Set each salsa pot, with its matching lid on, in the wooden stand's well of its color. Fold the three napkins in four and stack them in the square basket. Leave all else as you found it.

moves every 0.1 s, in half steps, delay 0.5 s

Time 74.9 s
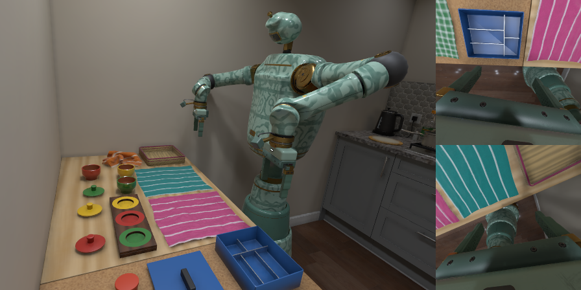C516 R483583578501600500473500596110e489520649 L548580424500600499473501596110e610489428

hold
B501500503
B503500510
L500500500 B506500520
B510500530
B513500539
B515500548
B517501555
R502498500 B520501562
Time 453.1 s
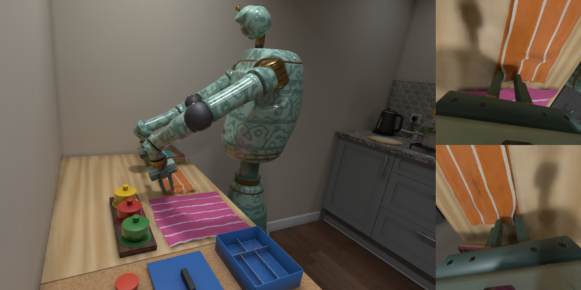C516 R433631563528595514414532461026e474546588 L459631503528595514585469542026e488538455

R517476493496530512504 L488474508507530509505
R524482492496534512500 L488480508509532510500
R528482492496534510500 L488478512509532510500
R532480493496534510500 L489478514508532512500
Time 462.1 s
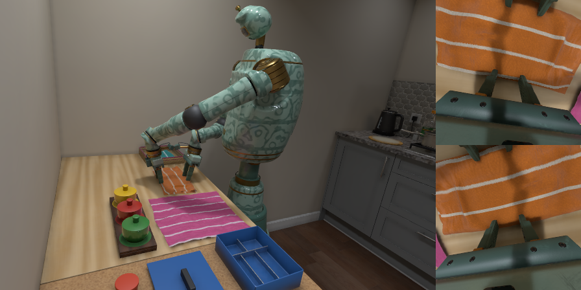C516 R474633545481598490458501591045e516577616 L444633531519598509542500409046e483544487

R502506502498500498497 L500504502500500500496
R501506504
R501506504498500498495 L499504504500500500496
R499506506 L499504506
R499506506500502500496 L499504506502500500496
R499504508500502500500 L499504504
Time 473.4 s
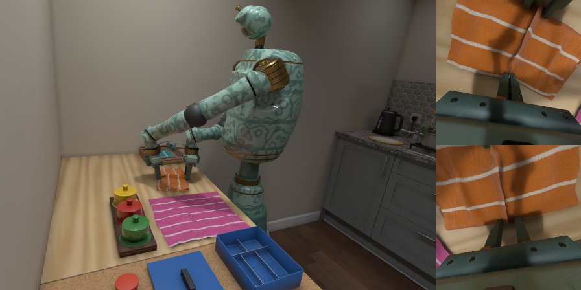C516 R475633545492600497472500596027e518577608 L441633536519598508541500409002e483544496

hold
hold
R502508500500500500496
hold
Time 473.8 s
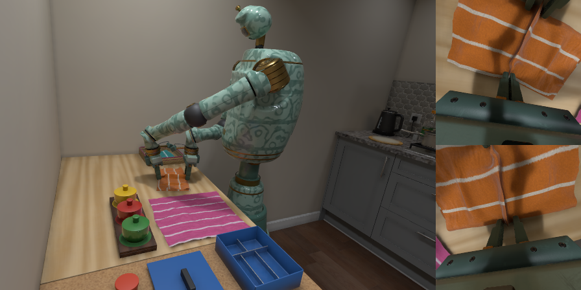C516 R475633545493600498472500596018e518577608 L441633536519598508541500409002e483544496

R502506502
hold
R500506502500500498496
hold
hold
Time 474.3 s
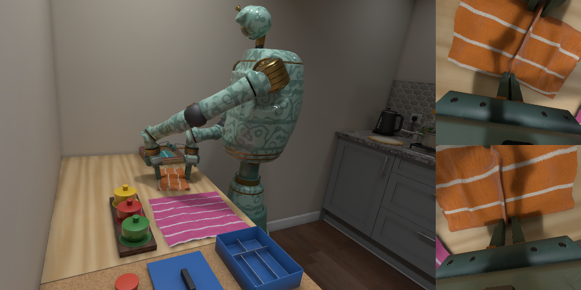C516 R475633545492600497472500596014e518577608 L441633536519598508541500409002e483544496

hold
R502506500500500500495
R502508500500500500495
hold
R502506500
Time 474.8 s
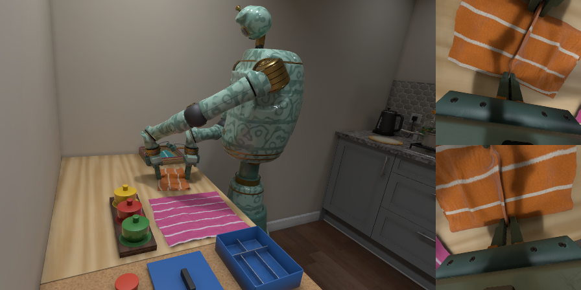C516 R475633545493600497472500596010e518577608 L441633536519598508541500409002e483544496

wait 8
R502508500
hold
R502506500
hold
hold
hold
hold
hold
hold
hold
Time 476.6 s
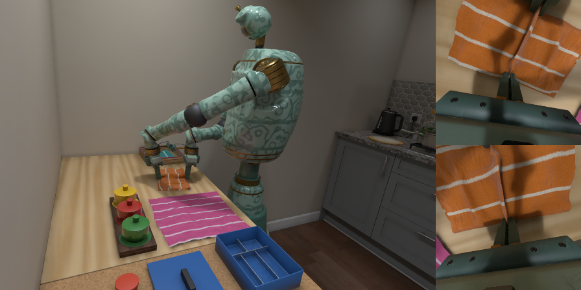C516 R475633545493600497472500596003e518577608 L441633536519598508541500409002e483544496

hold
R502508500
hold
R502506500
hold
hold
hold
hold
hold
hold
hold
hold
hold
R502508500
hold
R502506500
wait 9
R502508500
hold
R502506500
hold
hold
hold
hold
hold
hold
hold
hold
R502502502 L500498500
R502494502 L502492500
R500484500 L502484500502502500500
R500476500500500502500 L500478498
R500474502 L500476498500502500500
R500474502500500502500 L502476500500502500500
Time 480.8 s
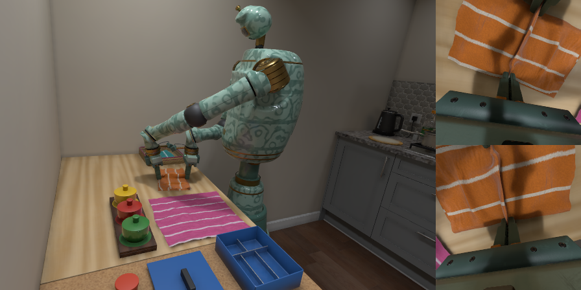C516 R475633545493600497472500596003e518577608 L441633536519598508541500409002e483544496

R500474502499498504500 L502476498
R499476504499496504500 L502474498
R499476504499494504500 L502474498
R499474504499494504500 L502476498
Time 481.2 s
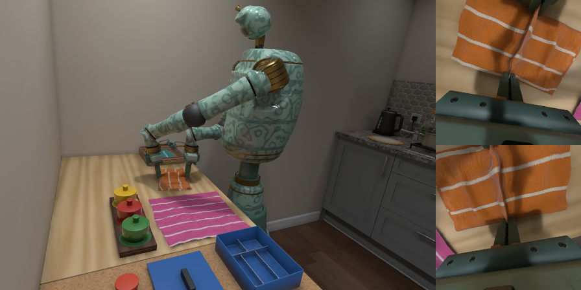C516 R475631546492600497472501596003e519578608 L441630536519598509541500409002e482543492

R499476504500496502500 L500476498
R499480504500496502500 L502478498
R500484502500496502500 L502484498
R500490502 L500490498
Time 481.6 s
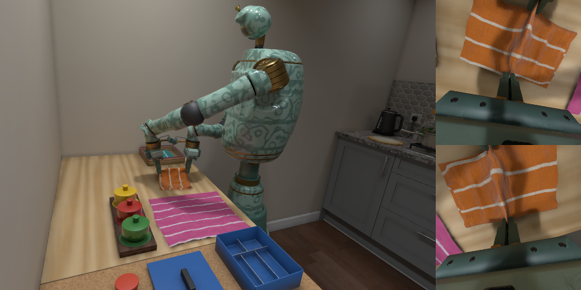C516 R475625546490599497471500596003e520578608 L442624536519598509540500408002e481541487

R500494500 L500494500
hold
hold
hold
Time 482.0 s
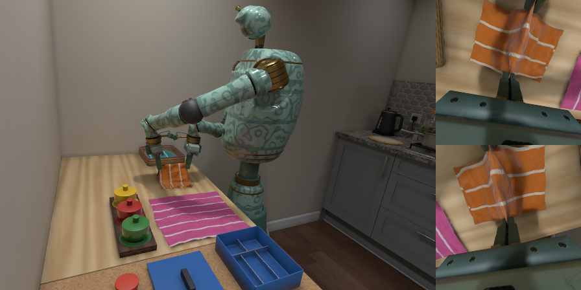C516 R474620547488599495467500594003e521578609 L442619535519598509540501408002e480539484

R500500500500500502500e479496515
R500498498e450490534
Re433482539
Re427474539
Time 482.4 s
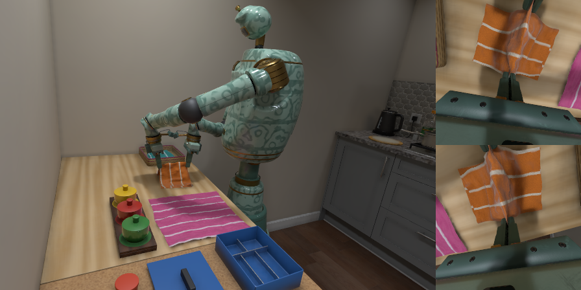C516 R474618547488599495466500594003e521578608 L442618535519598509540500408002e479538483

Re423468534
Re422464530
R500500500e425460524
R500498500e430458519 L500498500
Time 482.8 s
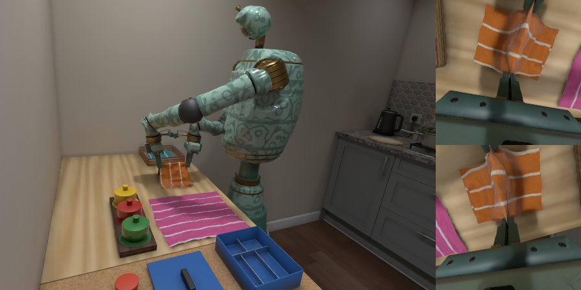C516 R474618547487599495466500594003e516577612 L442618535519598509540500408002e479538483

R500488502498498500500e455470513 L502488502
R499474506498496500500e480484511 L502474502
R499460508500496502500e488490510 L502460502
R499452508499496504500 L501454504
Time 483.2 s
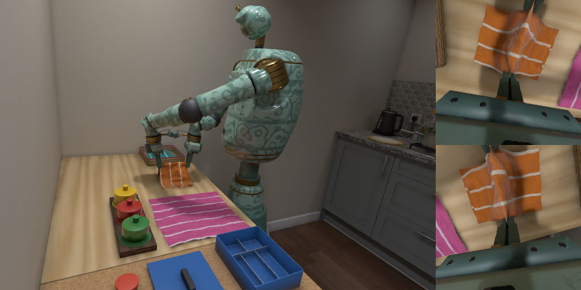C516 R474618547486599496466499594003e500571619 L442618535519598509540500408002e479538483

R499448508499494504500 L499450504500498500500
R496450510500494502500 L499450504
R496450510500494502500 L501448504
R496450510499494504500 L501450506e487466494
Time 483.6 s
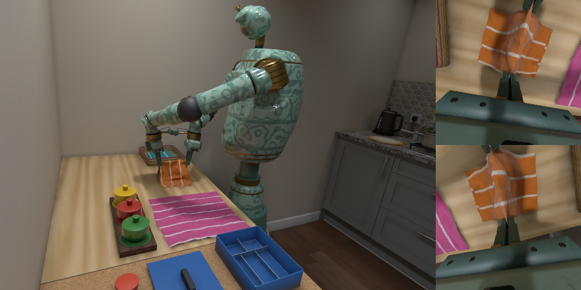C516 R474615548486599495465500593003e490564622 L442614536519598509540501408002e479537482

R497454518497496504500 L500456514498498498500
R493462529500496502500 L496462524498496498500
R491470539500496502500 L492470533500496500500
R489474543500496502500 L491474539
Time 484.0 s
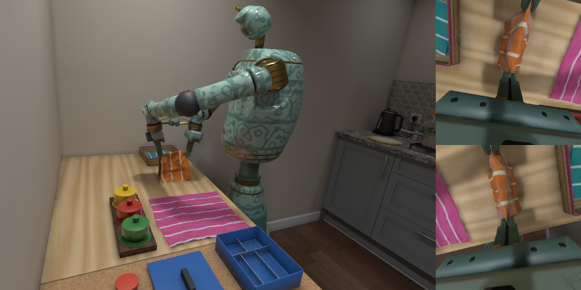C516 R473604550484598493461500592003e487562625 L442603537518598509541501409002e477532479

R489476543500496500500 L493476539500496500500
R491476543500496500500 L493476541
R489478543500496500500 L491478539500496500500
R489480539500496500500 L492478535
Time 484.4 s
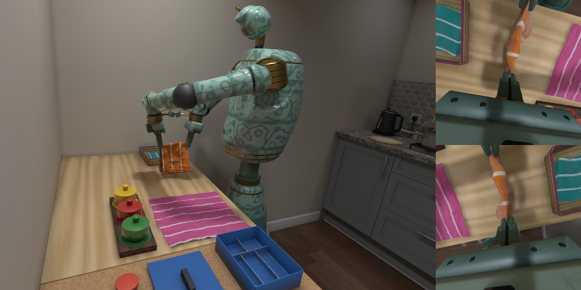C516 R472594555482598492457500590003e484558629 L441594540519598509543500410002e474525479

R493484529 L496484526500498502500
R497490518 L497490516502498500500
R499494508 L499494508502498500500
R500498502
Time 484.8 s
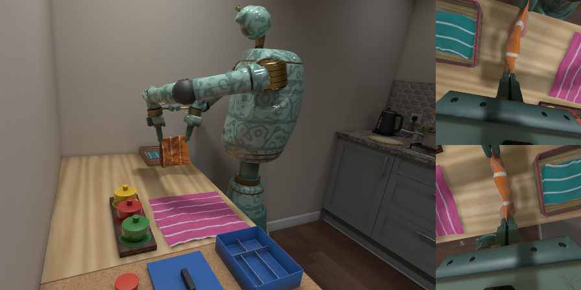C516 R470589564482598491455500589003e483553639 L439589549519598509545500411002e473523487

hold
hold
hold
hold
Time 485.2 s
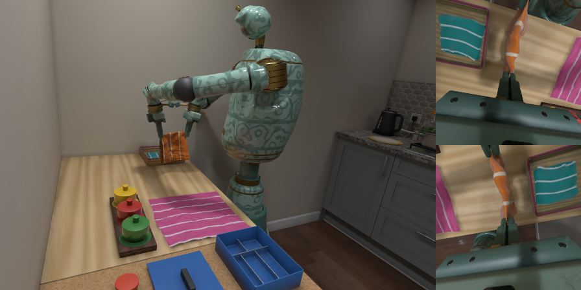C516 R468586570482598490453500588003e484549645 L438586554518598510546500411002e472521493

hold
hold
hold
hold
